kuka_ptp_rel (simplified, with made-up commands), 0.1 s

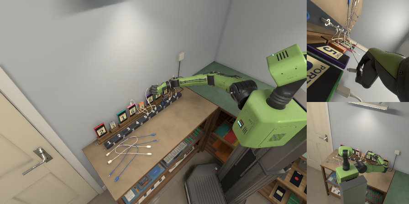R joints -10 63 72 32 -24, 540 -563 204, 91 -41 -9, 42 91 2, 0, tips 13 38 107, 19 51 109, 6 44 68, -10 41 61. Torso joints 792. Base. Camera 573 400 1041, -5 -70 -72, -100 9 -3

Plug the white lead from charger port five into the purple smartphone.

PTP_REL {A1 0.47, A2 -0.20, A3 -0.29, A4 0.36, A5 2.09}
